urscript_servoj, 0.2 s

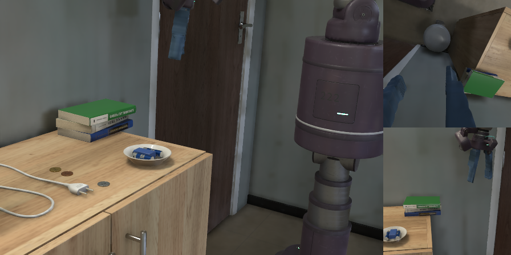R joints 61 11 -10 24 30 15 -6, 380 -418 994, 15 -6 -99, 89 45 10, 95. Torso joints 235. Camera 1605 309 1200, -84 -45 -28, -49 87 5
servoj([1.0664, 0.1871, -0.1723, 0.4196, 0.5170, 0.2635, -0.0994])
rq_move(46)
set_torso([0.235])

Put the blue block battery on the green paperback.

servoj([1.0092, 0.1980, -0.2066, 0.4135, 0.6565, 0.2442, 0.2465])
rq_move(72)
